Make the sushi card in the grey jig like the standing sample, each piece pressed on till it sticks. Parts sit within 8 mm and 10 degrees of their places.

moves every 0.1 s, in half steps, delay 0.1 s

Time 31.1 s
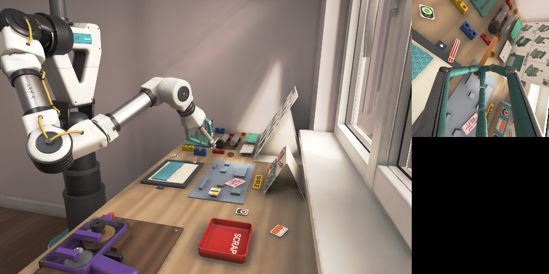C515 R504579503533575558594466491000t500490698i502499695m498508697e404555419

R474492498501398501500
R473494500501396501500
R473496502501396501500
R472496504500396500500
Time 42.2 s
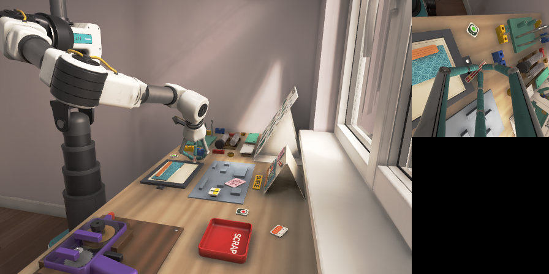C515 R489594515498580560589474538009t500489700i509505700m491506699e432512406

Ri493496497m508495497
Rt500505499i496498499m505495498
hold
hold
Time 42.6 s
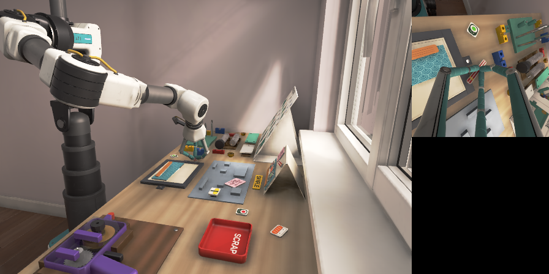C515 R489594515498580560589474538002t500491699i504502697m494507699e432512406

hold
R500502503
hold
Rt500503499i499500500
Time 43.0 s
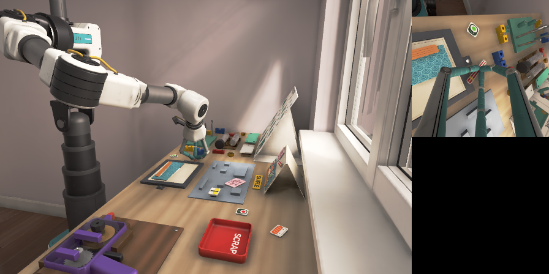C515 R489594515498580560589474538002t500491699i504502698m494507699e432512406

R499502501
R499500501t500504499
R499494501i498499499m505494498
R500482503t500505498i497498498m506493497
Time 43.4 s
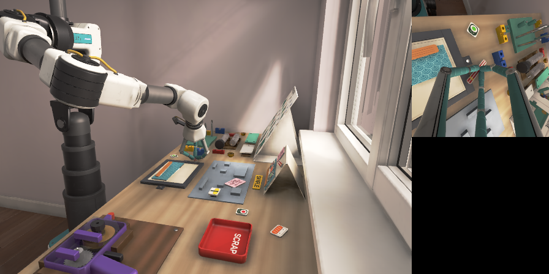C515 R489594515498580560589474538002t500491699i504502698m494507699e432512406

R500460503t500504498i499499499m504494498
R499444504t500503499m503495498e502468489
R497452503t500505498i498499499m505494497
Rt500508497i494497498m509492496
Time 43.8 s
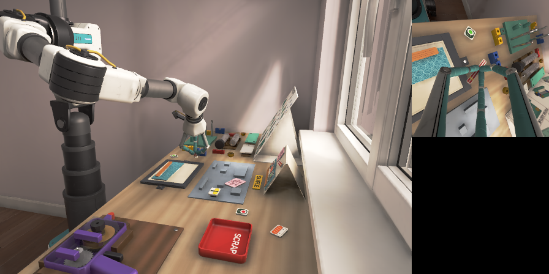C515 R490588515498580560589474538002t500490699i504501697m494507699e432509405

Rt500509497i493497498m510491496
Rt500509497i493497497m510490495
hold
Rt500508497i495498498m507491496
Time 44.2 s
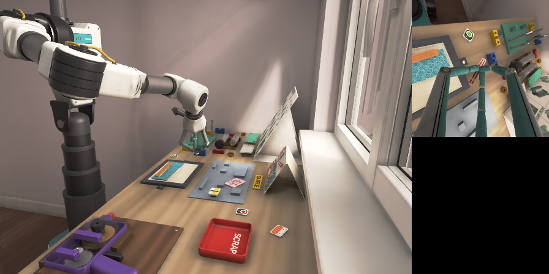C515 R489586515498580560589474538000t500491699i502500697m497507698e432507405

Rm506491497
Rt500507498i496499499m505491497
R499500504
hold
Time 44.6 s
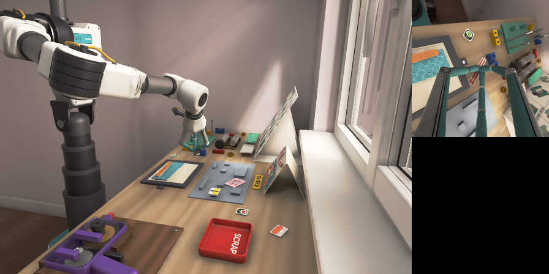C515 R490586515498580560589474538000t500491699i502500697m497507698e432507405

Rt500506498i497500499m504492497
Rt500505498i498500499m503493498
Rt500504499i499501500m502493499
Ri499501500
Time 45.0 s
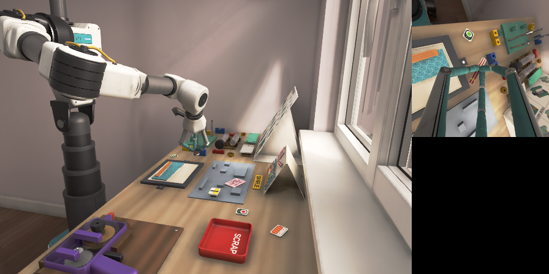C515 R490586515498580560589474538001t500491699i503500697m497507698e432507405

R495496490503502500500m502493498
R487490467507506498500i499501500m502494498
R479488434511512497500t500503499i501502501m500495499
R471488402515520495500t500502499i502502501m500496499
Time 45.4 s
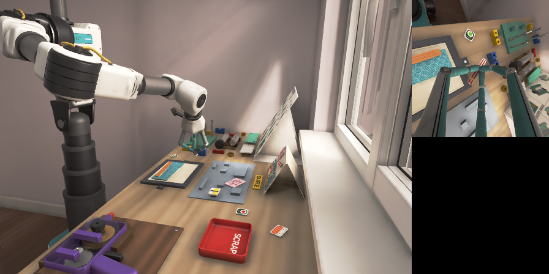C515 R489586512500579562589472536001t500491699i503501697m495507699e430507403

R464492383515524495500m500496499e379500407
R458500374514526497500e369496412
R460510376510526495500t500505499i496499499m505494498e371494424
R460520378507526495500t500508498i492496497m509492496e373496437
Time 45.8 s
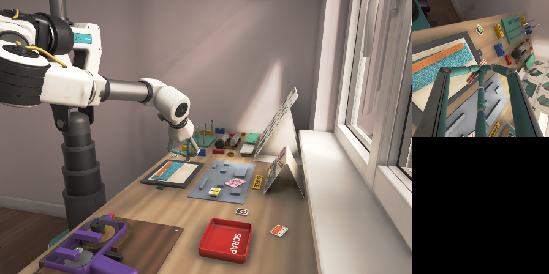C515 R483584492511573568592467520003t500490699i505502698m494506699e411508387

R466526395504522496500t500509497i492496496m510491495e393496453
R473526420500516497500t500507497i495498498m507492496
R484522453499510499500t500505499i499500500m503493498
R492512479t500503499i501502501m501494499
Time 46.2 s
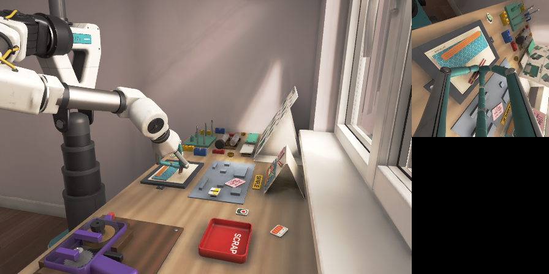C515 R478589475521571567593465508000t500491699i502500697m496507699e392507378

hold
R499500501t500502499i501502500m500496499
Ri502502500m500496499
Rt500501500i502502501
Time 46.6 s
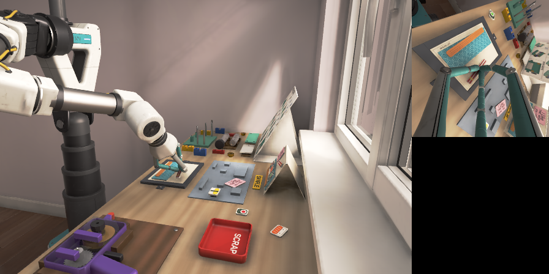C515 R478590473522571567593465506003t500490699i505502698m494507699e389507378

R500504503500496500500t500504499i497499500m504495498
R502516504500484500500t500508497i492496497m509492496
R503524506500480500500i493496497m508493496
R502524504t500506498i497499498m505494497
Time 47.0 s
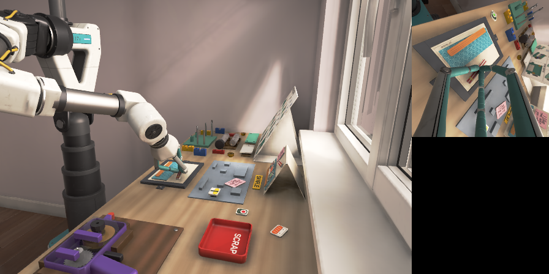C515 R478592473519571568593464511001t500491699i503501697m495507699e390508378

R500516503t500504499i499500500m503494498
hold
R499504501t500505498i498499499m504493497
Rm504493498
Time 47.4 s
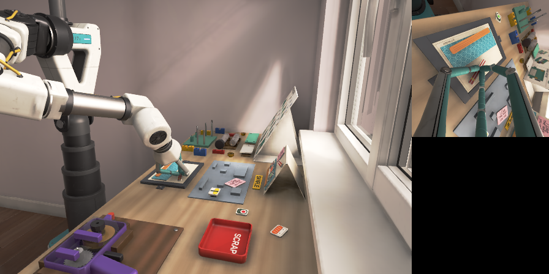C515 R478594473516571569592464515002t500492699i503501698m495508699e393509379

Rt500504499i498499499
Rt500507498i495497498m507490496
R499500501t500505499i496498499m506491497
R500496503t500500499i502502500m500495498
R500492503t500494501i509505502m493499500
